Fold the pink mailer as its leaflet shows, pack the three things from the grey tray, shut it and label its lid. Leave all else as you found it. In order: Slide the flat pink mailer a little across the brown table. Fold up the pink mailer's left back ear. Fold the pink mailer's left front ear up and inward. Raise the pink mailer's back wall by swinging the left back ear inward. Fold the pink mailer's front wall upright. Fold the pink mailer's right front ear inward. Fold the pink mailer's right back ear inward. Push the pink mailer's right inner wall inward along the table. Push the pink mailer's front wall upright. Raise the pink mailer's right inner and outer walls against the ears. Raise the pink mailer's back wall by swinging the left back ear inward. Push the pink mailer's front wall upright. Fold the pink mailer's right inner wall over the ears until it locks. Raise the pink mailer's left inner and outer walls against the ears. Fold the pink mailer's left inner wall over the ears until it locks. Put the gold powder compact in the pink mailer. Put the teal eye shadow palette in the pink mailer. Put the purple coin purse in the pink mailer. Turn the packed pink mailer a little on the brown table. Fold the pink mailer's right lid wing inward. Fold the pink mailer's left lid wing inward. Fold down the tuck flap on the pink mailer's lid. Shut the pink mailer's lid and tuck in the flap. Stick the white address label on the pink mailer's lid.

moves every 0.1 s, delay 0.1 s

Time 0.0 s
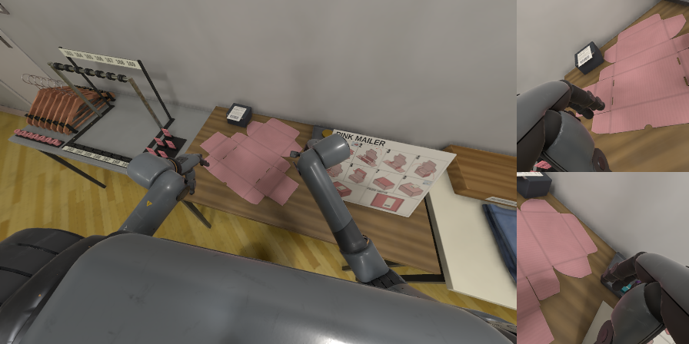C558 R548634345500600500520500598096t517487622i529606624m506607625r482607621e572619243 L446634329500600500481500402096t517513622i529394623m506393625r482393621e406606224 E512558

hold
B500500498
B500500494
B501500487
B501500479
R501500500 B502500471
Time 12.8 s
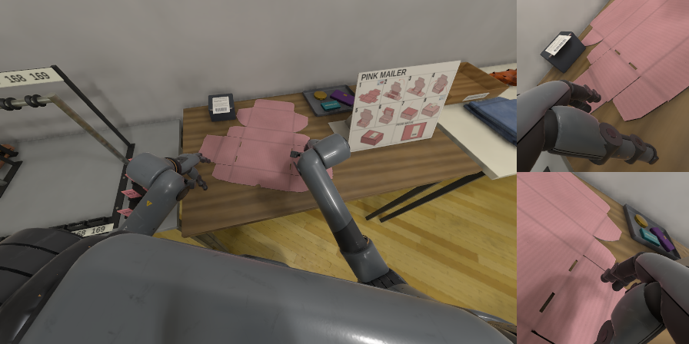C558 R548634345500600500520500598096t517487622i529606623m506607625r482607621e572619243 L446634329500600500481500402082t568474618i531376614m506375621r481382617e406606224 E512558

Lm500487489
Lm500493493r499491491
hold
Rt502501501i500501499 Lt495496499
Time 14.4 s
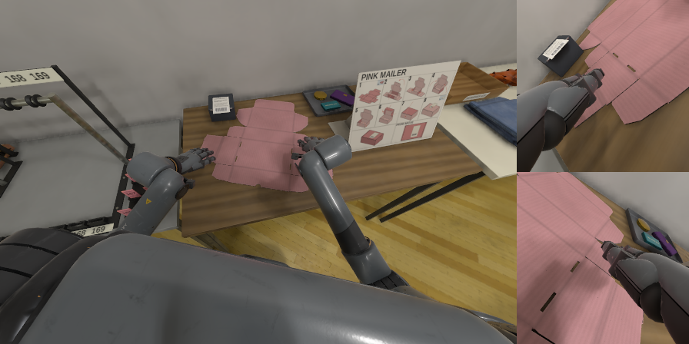C558 R548635345500600502514498599028t558603574i533643597m506653602r478644597e574619241 L447635331502600502475502403028t558397574i533358597m506347602r478356597e405606226 E512558

R504507499506483501500 L508507529506517496500
R503506501507483502500 L509507530506517496500
R503507501507483502500 L509507531506518496500
R503507503506483502500 L510508532506518496500
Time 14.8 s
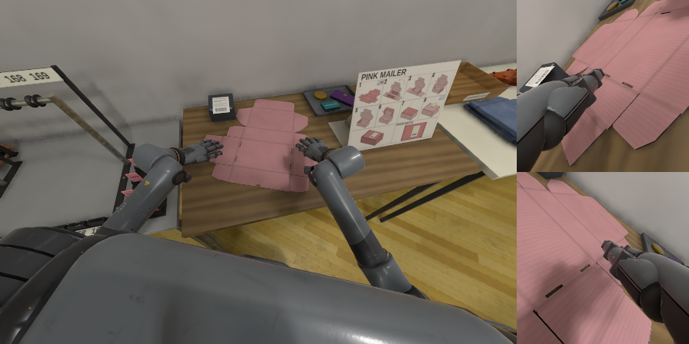C558 R550638345497599511489488599028t558603574i533643597m506653602r478644597e582618234 L450638344508599509452512413028t558397574i533358597m506347602r478356597e400605237 E512558

R503509504506483502500 L510508534506517496500
R503511506507483501500 L511510535506517496500
R502514506506484501500 L511513533506516496500
R502520505505486502500 L509519527505513497500
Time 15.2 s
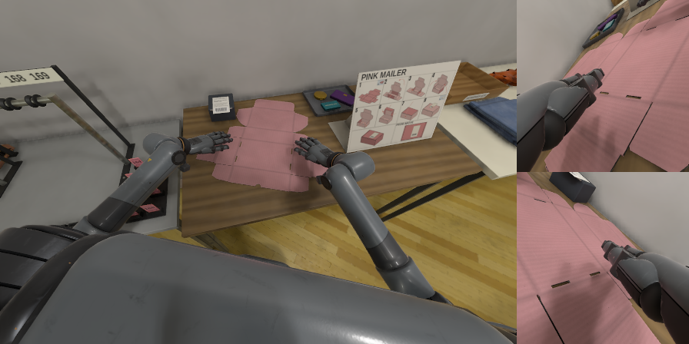C558 R551642347491598519465479591028t558603574i533643597m506653602r478644597e590614232 L455641358516598514432522430028t558397574i533358597m506347602r478356597e396602253 E512558

R502525504504489502500 L506525519503509498500
R501527502503494501500 L503527509
R500526500 L501527503501501500500
R499526499 L500527500
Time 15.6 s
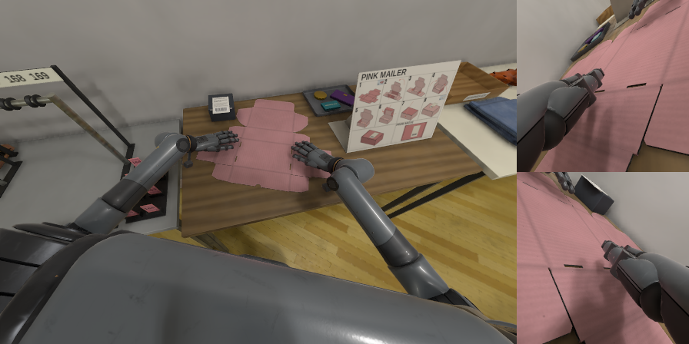C558 R551651349486596523451473583028t558603574i533643597m506653602r478644597e595611233 L458651367522596516423527442028t558397574i533358597m506347602r478356597e399602263 E512558

R502522498 L502523498
R508513494 L508514494500500500500
R514508490r500501500 L514510489m500503504e506507493
R518505489r500500501 L517508486i500503504m500504505e506507493
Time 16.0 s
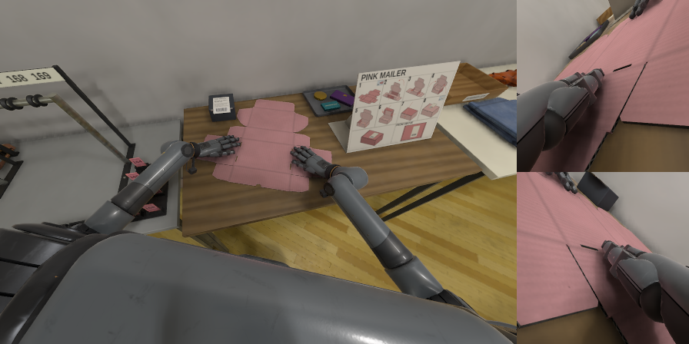C558 R552659349485596525451471582030t558603574i534644595m506656598r478645595e595612232 L460658368524595519424530442031t558397574i534355593m506344597r478354594e402605264 E512558

R519505488r500499502 L518507486r500503504e505506494
R518504487i500497504m500496505r500497504 L518506486497502503500i499504505m500505507e505505495
R518504488m500495506 L517506486m500506507r500504505
R518504488i499496505r500496504 L517506486m500507508r500503503
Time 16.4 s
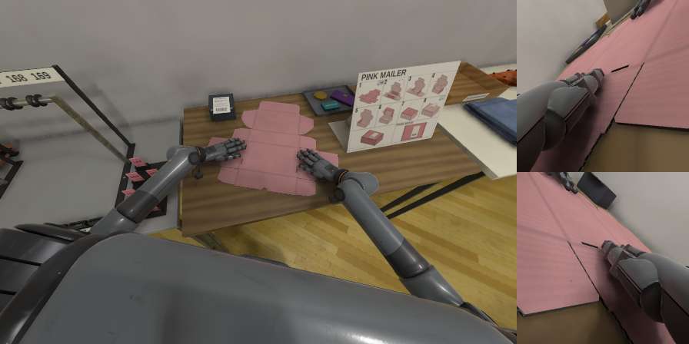C558 R559659344485595526451470582031t558603574i534645594m506656597r478647594e600609227 L467658363524595519425531442031t558397574i534355593m506343597r478353594e404607260 E512558

R515499489i500497503m500494507r501496505 L515501488i499505505m500508508r500503503
R510484494m500494507r500496504 L509486492i499505506r500504504
R504470498i500497503m500494506r500498502 L504472496i499505505m500507508r501504504
R500460500i500500501m500498502r500500499 L501462500i500501501m500503504r500501501
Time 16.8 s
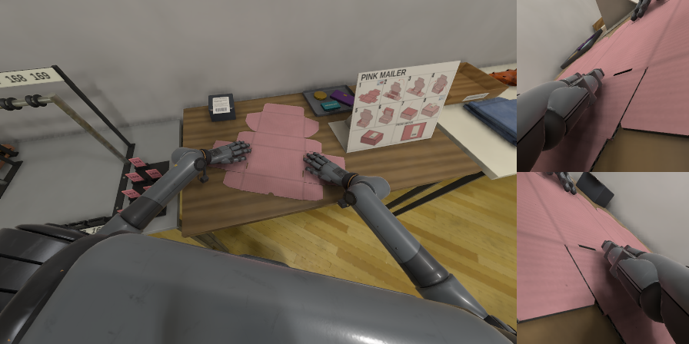C558 R564656340485596525451471582027t558603574i533642597m506652603r478643599e604605223 L472656358524595518424530442027t558397574i533359598m506349602r478356597e404609257 E512558

R499461500i500501499m500502497r500502498 L499461500i500498498m500497498r500498499
R499466500m500504496r500502498 L499466500i500497497m500496496
R500476500i500502497 L499475500m500497496r500499499
R500488501i500502497 L500488500i500499499r500499499
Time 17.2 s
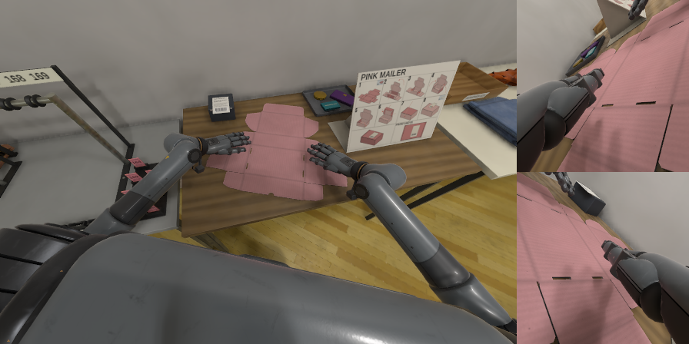C558 R564641340486596524451472582026t558603574i533641599m506651603r478644597e608602223 L472640358522596517423528443027t558397574i533358598m506349604r478356597e401606258 E512558

Lr500500499
Lm500499499r500501500
L500500500r500500499
Lt501501500i500501501
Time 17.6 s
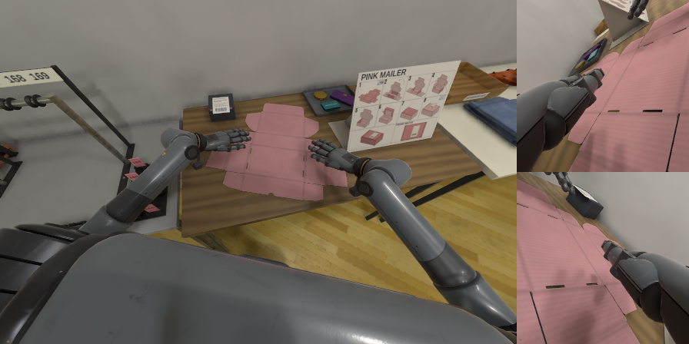C558 R564637340486596524451472583027t558603574i533641599m506653601r478644597e608601223 L472637358522596517423527443028t558397574i533357597m506348602r478356598e400605259 E512558

R501500499 L501500500t515514508i499507508m500504505r500499500
Lt522541526i498519518m500518514r501508508
Lt507571542i497528522m500528519r502516514
Lt468590543i497528518m500537517r503526518
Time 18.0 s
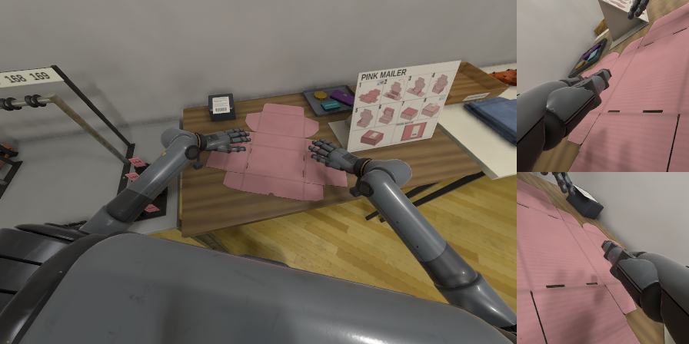C558 R564637339486596524451472583027t558603574i533641599m506653601r478644597e608601223 L472637358522596517423527443034t571409581i532364604m506352607r478357599e400605259 E512558

Lt443580527i498518510m500525510r503528516
Lt451548510i499510505m500516505
Lt473527498m500508502r501512505
Lt488511497
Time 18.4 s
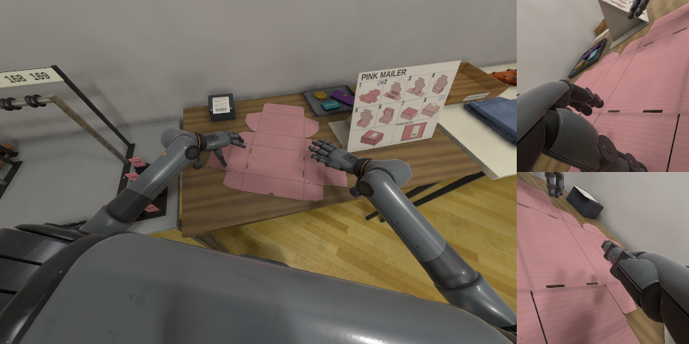C558 R564637339486596524451472583027t558603574i533641599m506653601r478644597e608601223 L472637358522596517423527443096t530502625i529391622m506387624r482388619e401605259 E512558

Lt493506498
hold
Rt501499500i500502498
Rt515486508i499495505m500495504r500499501
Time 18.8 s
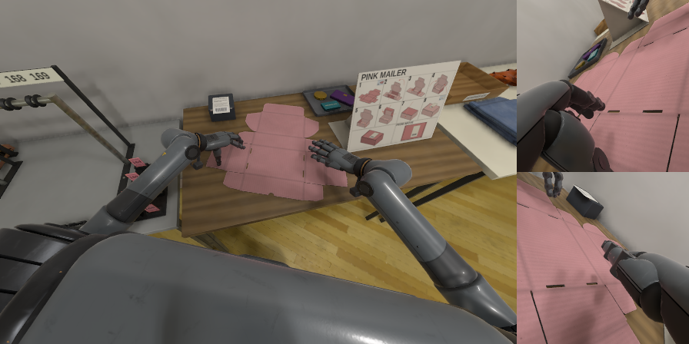C558 R564637339486596524451472583027t558603574i533641599m506653601r478644597e608601223 L472637358522596517423527443096t518513622i529395624m506392625r482392621e401605259 E512558

Rt522459526i498483515m500483514r501492508
Rt507429543i497475520m500472519r502483515
Rt468410544i497475517m500464518r503471520
Rt441419526i498482510r503471516
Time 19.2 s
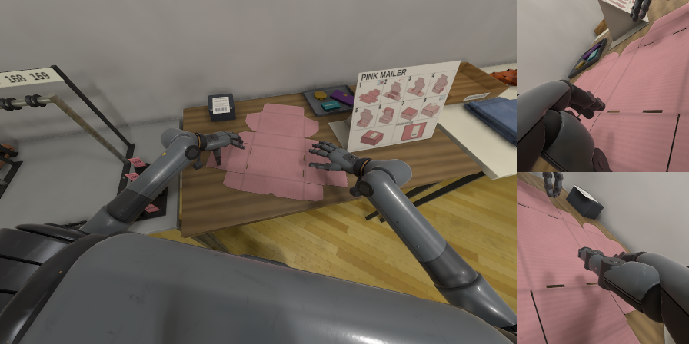C558 R564637339486596524451472583046t579570596i531627612m506638614r479637604e608601223 L472637358522596517423527443096t517513622i529395624m506392625r482392621e401605259 E512558

Rt452450509i499488506m500483505
Rt470474497m500492501r501490504
Rt487490497m500495500
hold
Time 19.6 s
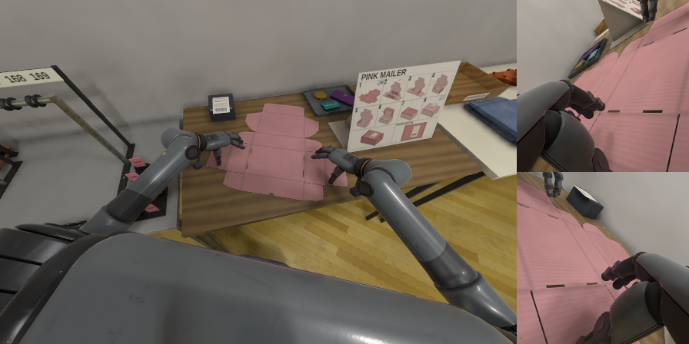C558 R564638339486596524451472583096t524492624i529607623m506610625r482609620e608601223 L472637358522596517423527443096t517513622i529395624m506392625r482392621e400605259 E512558

hold
Rt499499500
hold
hold
R489498504498493498500 L504495510502504495500
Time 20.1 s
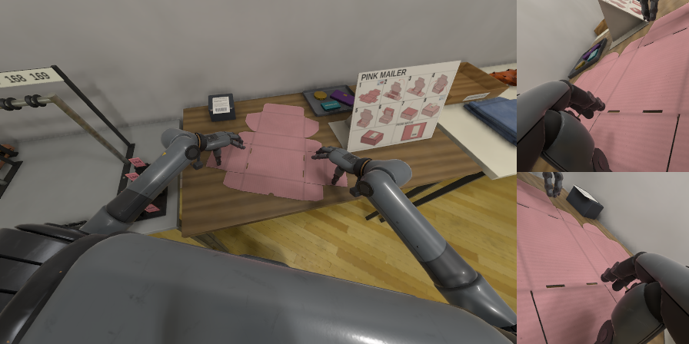C558 R564637339486596524451472583096t517487622i529606623m506607624r482607621e608601223 L472637358522596517423527443096t517513622i529395624m506392625r482392621e401605259 E512558

R477496508497487497500 L507491521503508491500
R472495510497484496500 L508488527504510489500e506499526
R472496510496484496500 L509488528505511488500e511501526
R473495509496484497500 L509487527505511488500
